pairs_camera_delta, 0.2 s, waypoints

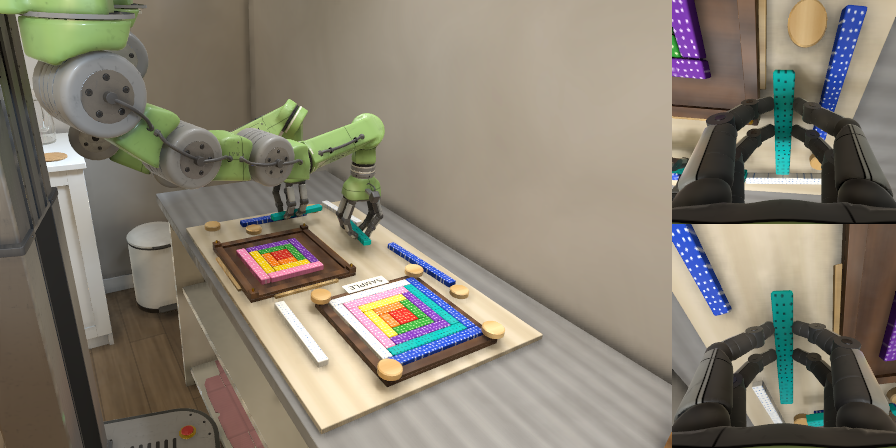R 57 16 1239, -5 90 43, -93 11 -34, 16, tips 18 -16 146, 18 16 146, -18 17 146, -18 -16 146. L -126 -35 1319, -5 91 40, -55 -36 75, 16, tips 18 15 146, 18 -17 146, -18 -17 146, -18 16 146. Base. Camera 594, 5 -91 -42

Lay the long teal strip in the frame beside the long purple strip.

R: position x=+1 y=-1 z=+0 rotation rx=+0.0 ry=+0.0 rz=+0.0 grip=-15 thumb thumb_x=+0 thumb_y=+10 thumb_z=-4 index index_x=+0 index_y=-15 index_z=-6 middle middle_x=+0 middle_y=-15 middle_z=-6 ring ring_x=+0 ring_y=+14 ring_z=-6 | L: position x=+11 y=+18 z=-52 rotation rx=-3.4 ry=+1.7 rz=-1.6 grip=-15 thumb thumb_x=+0 thumb_y=-11 thumb_z=-4 index index_x=+0 index_y=+16 index_z=-6 middle middle_x=+0 middle_y=+15 middle_z=-5 ring ring_x=+0 ring_y=-16 ring_z=-6 | base forward=+0 left=+0 turn_left=+0.0
